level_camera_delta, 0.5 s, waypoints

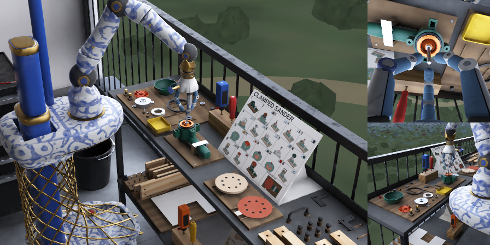R 14 1131 2065, -1 100 1, -17 -1 99, 24, tips 0 -20 146, 17 10 147, -17 10 147. Base. Camera 1298, 0 50 86, 100 0 0

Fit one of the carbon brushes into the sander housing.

R500482501500500500501t500499500i500500500m500500500 B500500500
